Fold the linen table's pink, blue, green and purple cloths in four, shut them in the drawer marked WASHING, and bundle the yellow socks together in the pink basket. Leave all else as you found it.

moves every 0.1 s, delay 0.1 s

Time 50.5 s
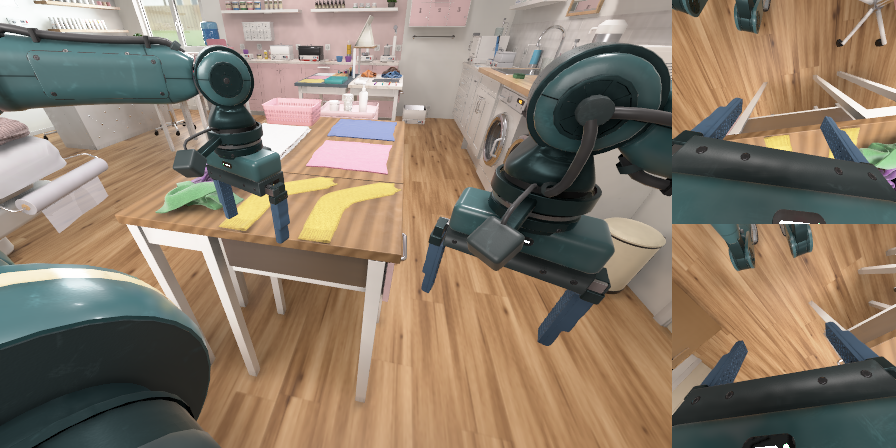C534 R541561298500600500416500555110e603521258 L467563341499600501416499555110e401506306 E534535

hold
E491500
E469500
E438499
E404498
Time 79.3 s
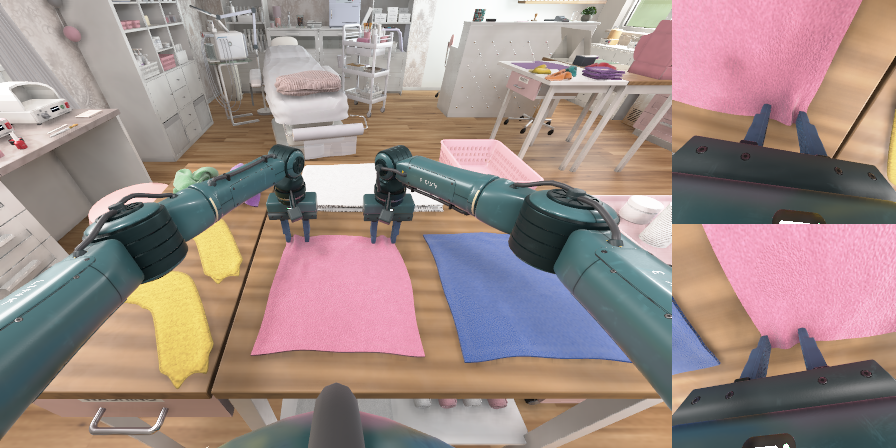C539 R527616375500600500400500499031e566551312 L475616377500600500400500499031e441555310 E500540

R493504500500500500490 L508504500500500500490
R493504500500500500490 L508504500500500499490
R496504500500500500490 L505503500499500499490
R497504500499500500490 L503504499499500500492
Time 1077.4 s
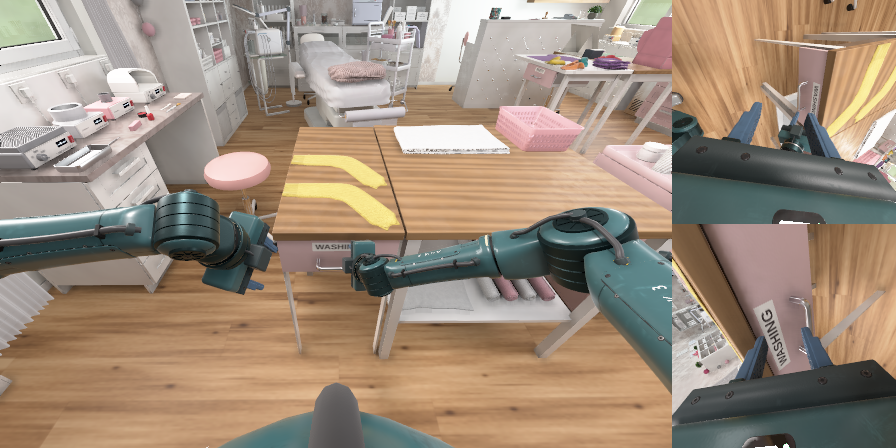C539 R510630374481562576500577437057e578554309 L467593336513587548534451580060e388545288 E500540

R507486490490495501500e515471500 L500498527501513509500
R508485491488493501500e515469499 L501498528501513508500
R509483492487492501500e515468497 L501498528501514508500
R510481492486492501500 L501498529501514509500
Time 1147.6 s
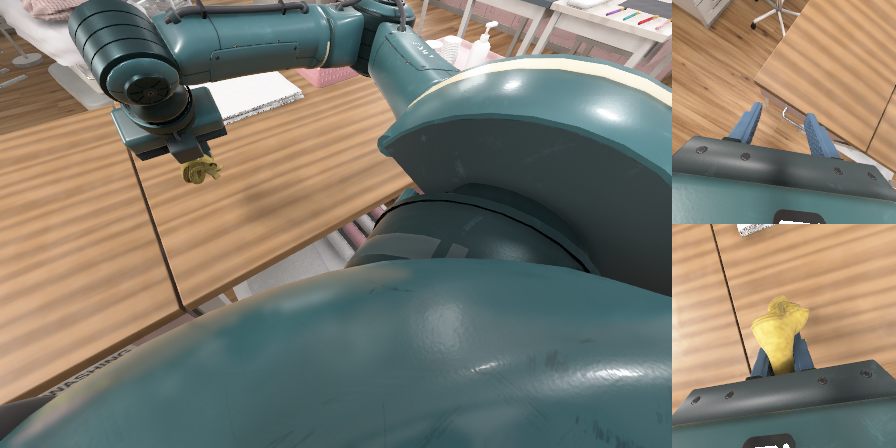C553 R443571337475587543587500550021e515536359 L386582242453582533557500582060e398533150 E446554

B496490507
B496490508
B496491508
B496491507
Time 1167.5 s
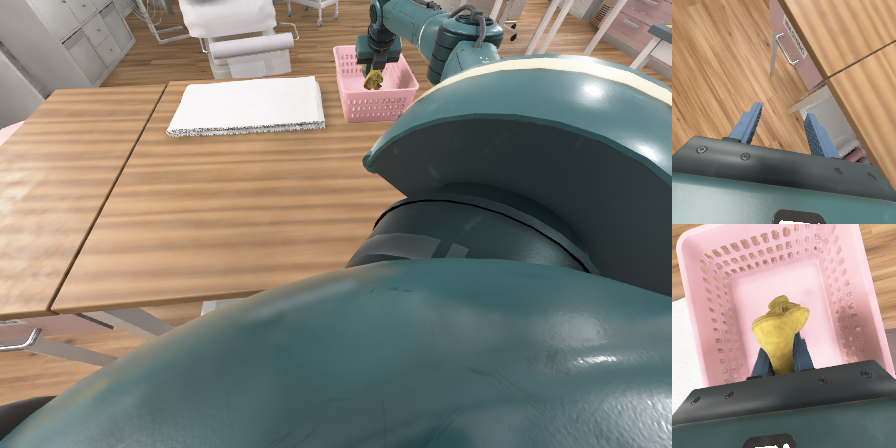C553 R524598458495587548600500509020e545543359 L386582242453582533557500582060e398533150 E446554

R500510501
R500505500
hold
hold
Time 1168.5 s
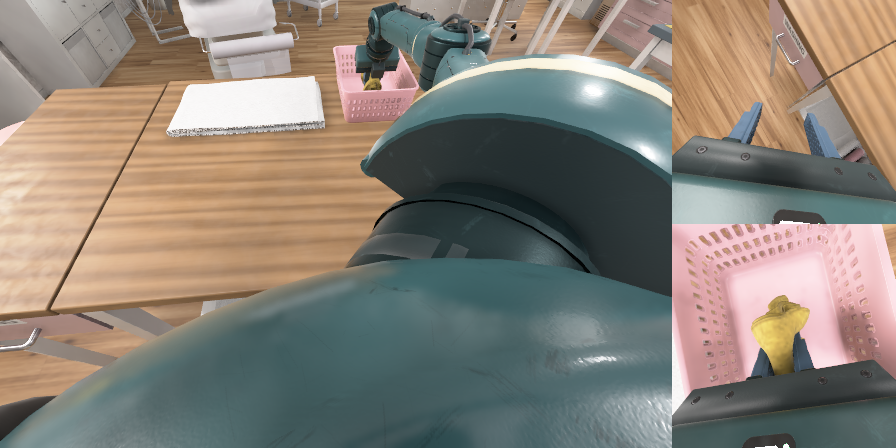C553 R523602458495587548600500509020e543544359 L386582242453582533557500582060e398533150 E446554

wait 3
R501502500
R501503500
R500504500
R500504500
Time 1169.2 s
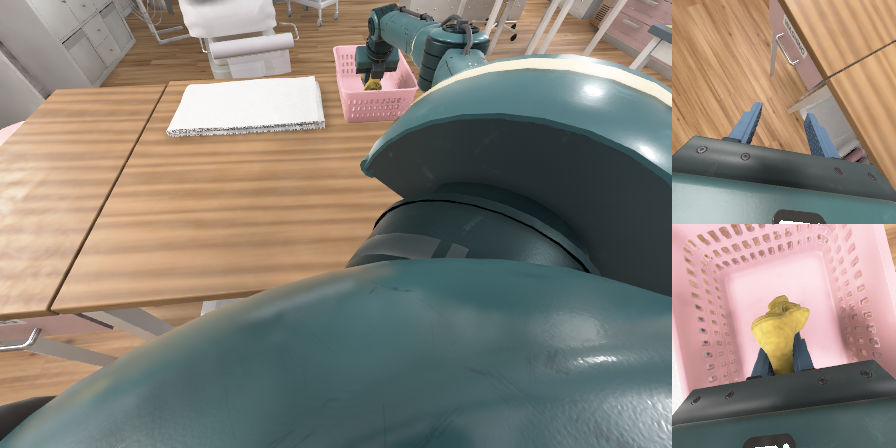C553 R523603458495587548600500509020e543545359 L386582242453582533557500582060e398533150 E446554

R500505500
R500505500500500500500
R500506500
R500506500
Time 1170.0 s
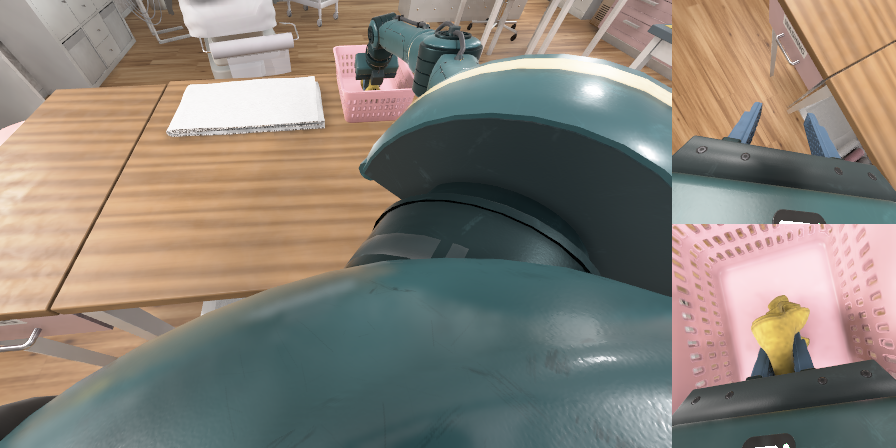C553 R524607458495587548600500509020e541547359 L386582242453582533557500582060e398533150 E446554

R500505500
R500505500
R500504500
R501503500500500500500
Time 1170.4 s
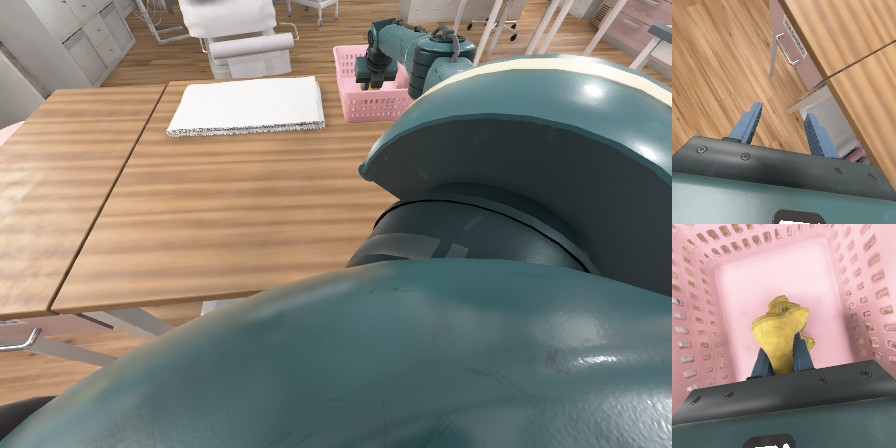C553 R524609458495587548600500509020e540548359 L386582242453582533557500582060e398533150 E446554

hold
hold
hold
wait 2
R500500500500500500540
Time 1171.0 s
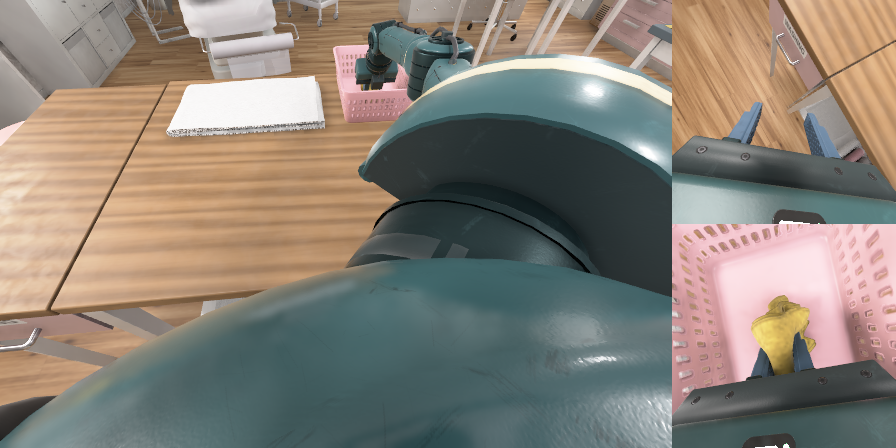C553 R524610458495587548600500510020e540548359 L386582242453582533557500582060e398533150 E446554

R500499500500500500540
R500498500500500500540
R499498500500500499540
R499499500500500499537
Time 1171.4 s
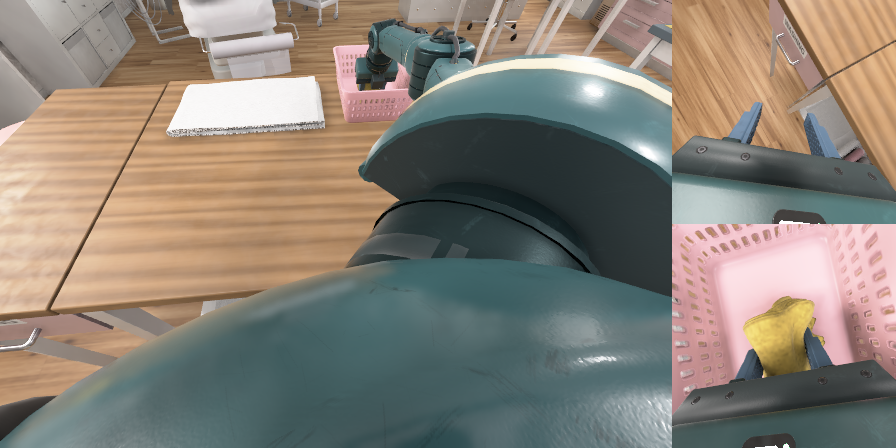C553 R524609458495587548599500510057e540547359 L386582242453582533557500582060e398533150 E446554

hold
hold
hold
hold
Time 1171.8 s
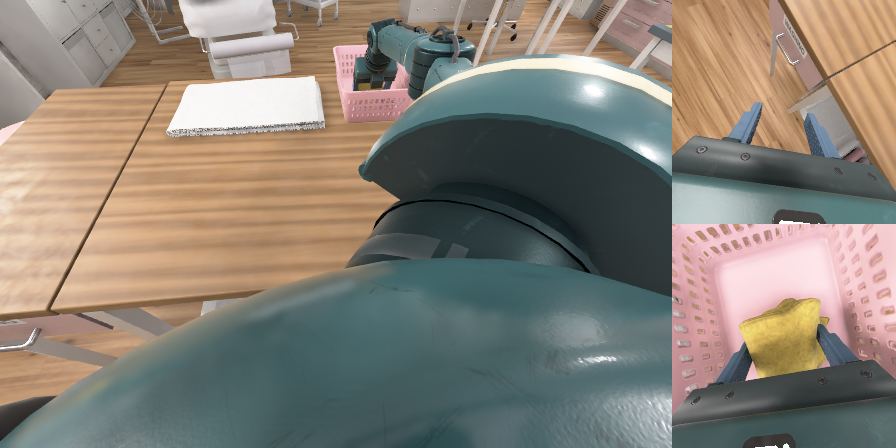C553 R524609458496587548599499510085e540547359 L386582242453582533557500582060e398533150 E446554

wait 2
R501495499
R501489497
R501483496500500501500
R501480495e518486499
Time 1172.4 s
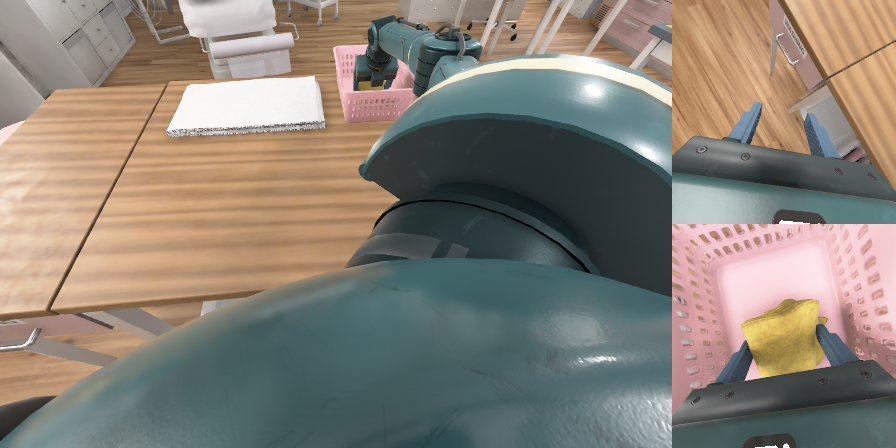C553 R524606457496587548599499510085e545545359 L386582242453582533557500582060e398533150 E446554

R501478495
R500478495
R500478495
R500478495
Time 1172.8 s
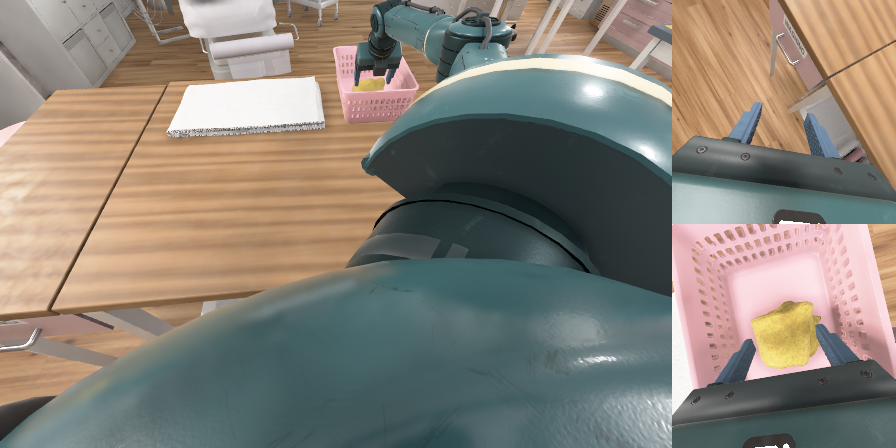C553 R524597455495587548599500510085e551540358 L386582242453582533557500582060e398533150 E446554

R501478495
R501478496
R500478496
R500478495501501501500
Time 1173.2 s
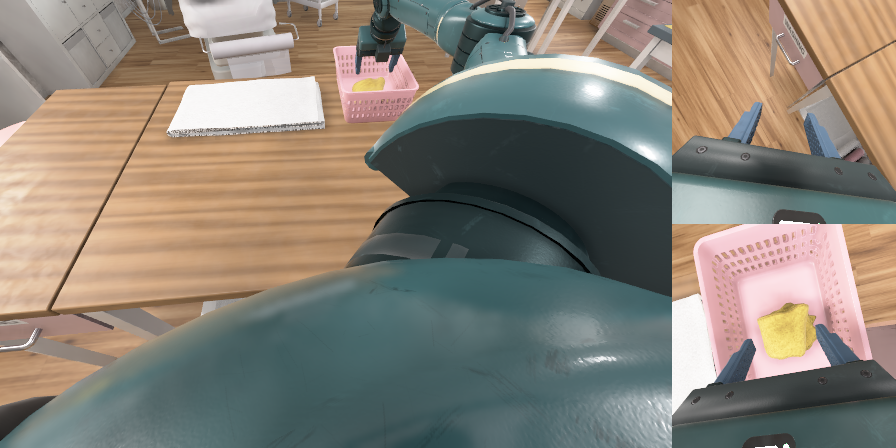C553 R524587453495587548599500510085e555537357 L386582242453582533557500582060e398533150 E446554

R500478495
R501479496
R500484497
R500488498
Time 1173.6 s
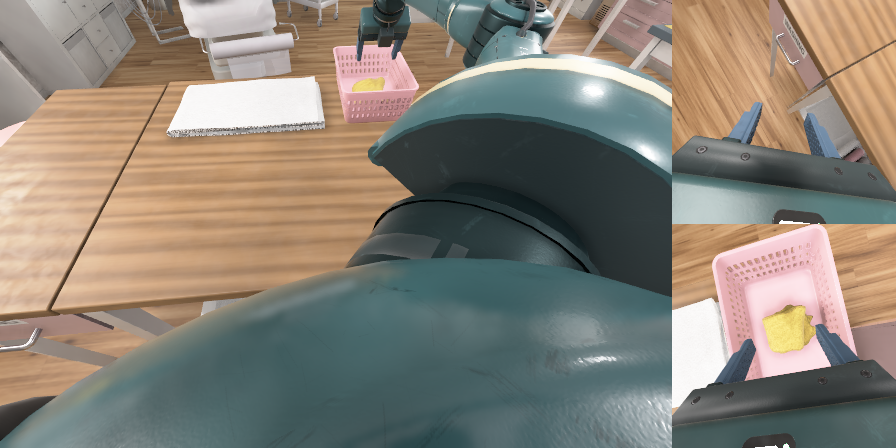C553 R525578451495587549600501509085e558536356 L386582242453582533557500582060e398533150 E446554

R500494499
hold
hold
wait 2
R498497492500499500525
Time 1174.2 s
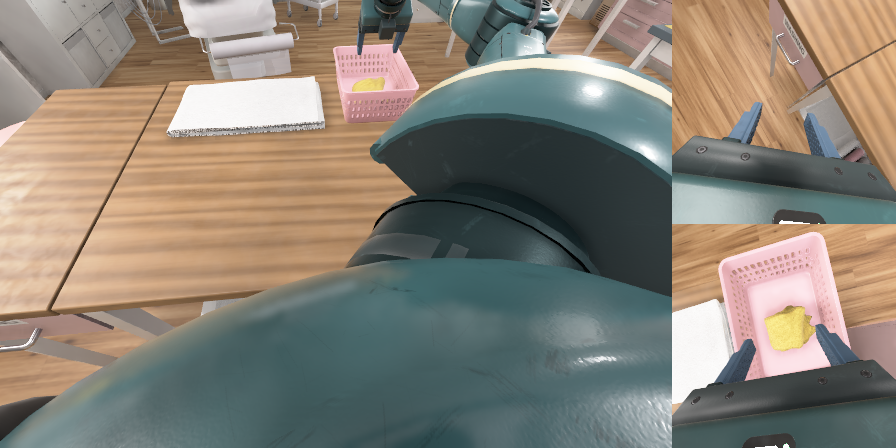C553 R525576451495587549600501509085e559535355 L386582242453582533557500582060e398533150 E446554

R496493482500498500500
R495489473501498499500
R493487467500497499500
R491488464500497500500
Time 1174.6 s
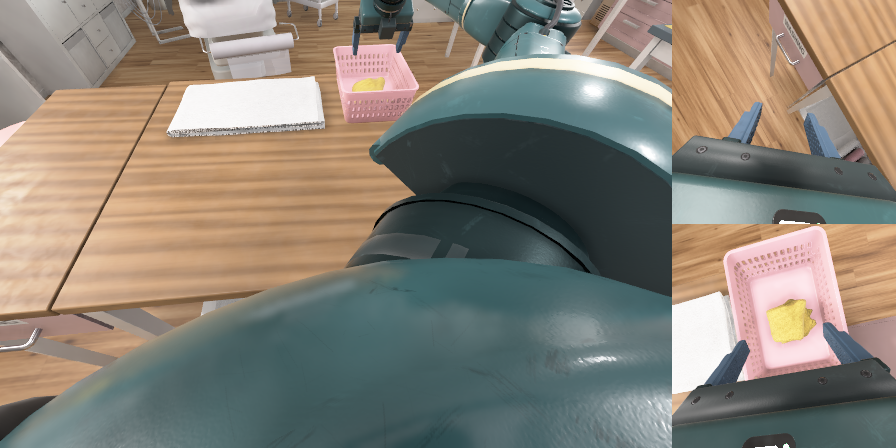C553 R523572442494586550599500512110e568534351 L386582242453582533557500582060e398533150 E446554

R490490463500497500500
R489493463500496500500
R487496462499496500500
R486498462499496500500e515500490
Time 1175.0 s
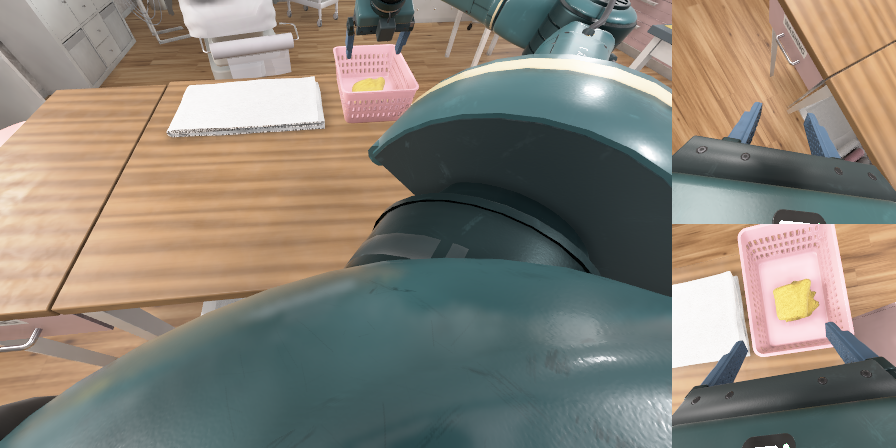C553 R519569426492586550598499517110e577532345 L386582242453582533557500582060e398533150 E446554

R485498463499496500500e513502490
R484498464499496501500
R483499464499496500500
R482499464500495500500
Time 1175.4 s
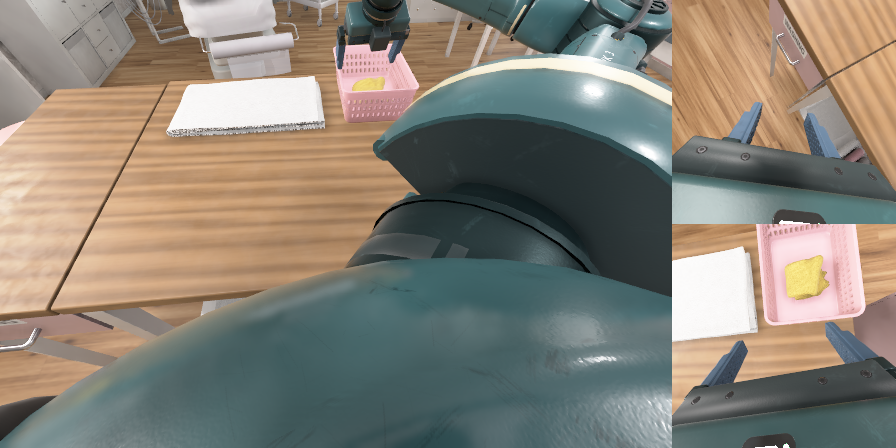C553 R513567410489586549597500523110e581531342 L386582242453582533557500582060e398533150 E446554

R481500464500495500500
R481500465499496500500
R479499465499496500500
R479499466499496500500
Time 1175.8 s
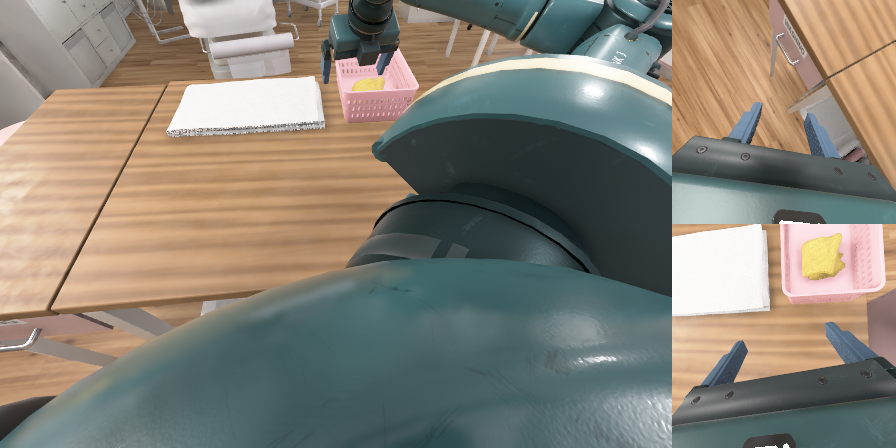C553 R505567395486586548596499529110e582531341 L386582242453582533557500582060e398533150 E446554

R478500466500496500500
R477500467500496501500
R477500468499496500500
R481500475499497500500
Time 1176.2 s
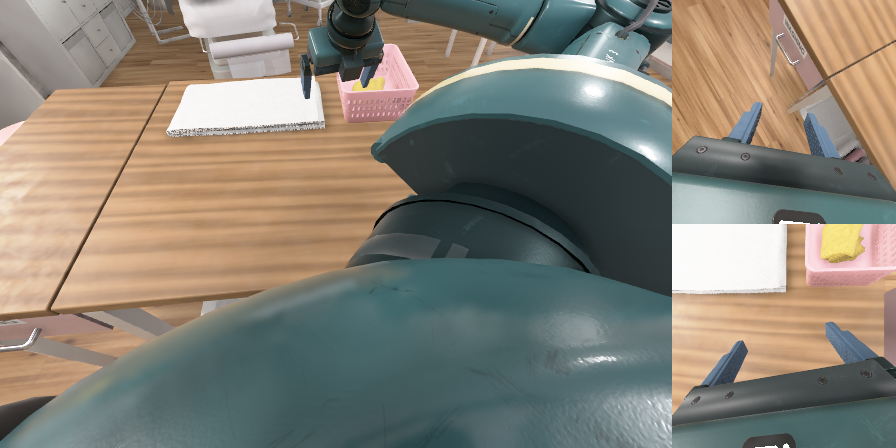C553 R496567380483586548594500534110e579531344 L386582242453582533557500582060e398533150 E446554

R487500483500498500500
R494500491
hold
hold
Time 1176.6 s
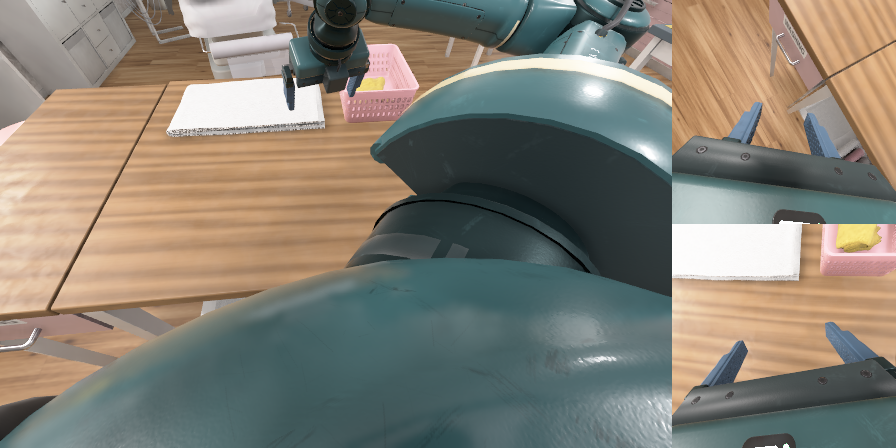C553 R492567373482586547593499537110e576532346 L386582242453582533557500582060e398533150 E446554

hold
hold
hold
hold
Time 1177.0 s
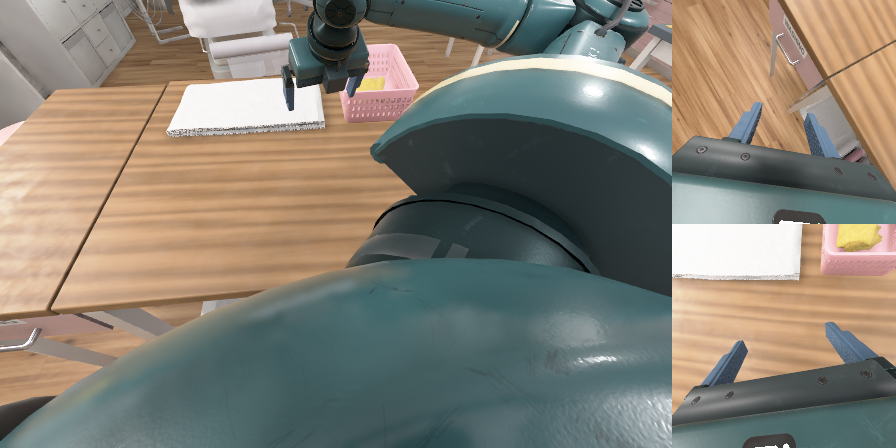C553 R492567374482586547593499537110e576532346 L386582242453582533557500582060e398533150 E446554

hold
hold
hold
hold
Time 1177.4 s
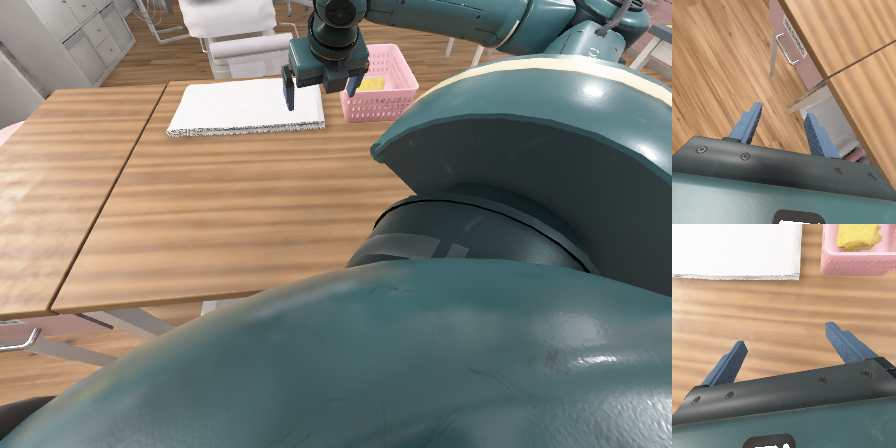C553 R492567374482586547593499537110e576532346 L386582242453582533557500582060e398533150 E446554

done
